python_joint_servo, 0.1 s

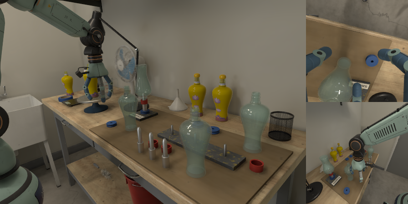R joints -18 4 111 -3 59 -62, 379 122 197, 0 0 -100, 14 99 0, 85, tips 0 -55 147, 41 24 147, -41 24 147. Torso joints 288. Base. Camera 123 -752 419, 49 82 -29, 84 -53 -7
arm.servo_j([-0.320, 0.064, 1.936, -0.048, 1.029, -1.083])
arm.gripper.move(0.085)
arm.move_thumb(0.000, -0.055, 0.147)
arm.move_index(0.041, 0.024, 0.147)
arm.move_middle(-0.041, 0.024, 0.147)
torso.move(0.288)
base.move(0.000, 0.000, 0.000)

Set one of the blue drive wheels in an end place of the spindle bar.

arm.servo_j([-0.368, 0.142, 1.905, -0.056, 0.984, -0.977])
arm.gripper.move(0.076)
arm.move_thumb(0.000, -0.046, 0.147)
arm.move_index(0.038, 0.022, 0.147)
arm.move_middle(-0.038, 0.022, 0.147)
